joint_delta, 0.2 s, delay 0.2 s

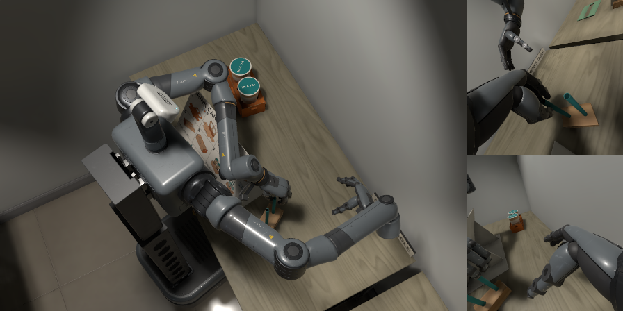R joints 25 96 -37 81 156 -79 -36, 451 -420 218, -41 59 -70, 83 56 -1, 96, tips 17 -13 122, 29 104 124, 6 107 125, -18 107 121. L joints 87 5 -87 112 42 -73 84, 290 -280 180, -1 0 -100, -65 76 1, 17, tips 17 -30 124, 25 -64 124, 6 -64 124, -14 -61 121. Torso joints 699. Base. Camera -148 -685 1792, 24 35 -90, 77 -64 -4

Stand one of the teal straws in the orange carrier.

Rt500500500i500502499m500500500r500500500 L500500500500500500500487t500493500i500506500m500508500r501509499 B500500500
